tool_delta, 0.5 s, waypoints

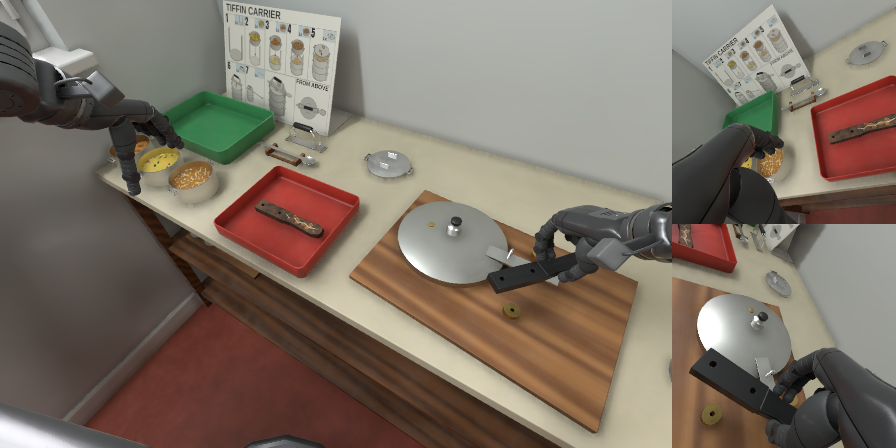R 313 453 301, 0 100 0, -24 0 97, 25, tips 15 25 124, 24 65 125, 7 66 125, -10 40 62, -21 38 55. L -309 316 429, 0 100 0, -22 0 -97, 96, tips 15 12 123, 21 -106 124, 4 -106 125, -13 -107 122, -28 -104 102. Base. Camera 1368, -5 75 67, 100 7 0

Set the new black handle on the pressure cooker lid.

R466504501501499564485t501518495i499491497m499491497r500500500l500501500 L500500500500500500500 B500500500
